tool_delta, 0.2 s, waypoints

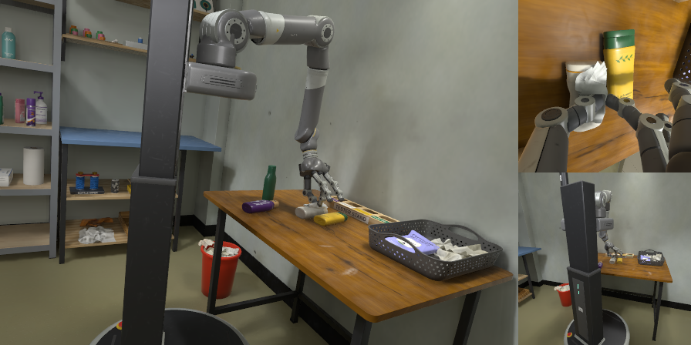R 280 343 1331, 25 89 -38, 50 -45 -74, 0, tips 0 -13 175, 30 95 176, 0 9 178, -30 95 176. Base. Camera 1162, 3 19 98, 99 -13 0

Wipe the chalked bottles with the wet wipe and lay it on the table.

R470499500500500500500t500518492i500501500m500471484r500501500 B500500500
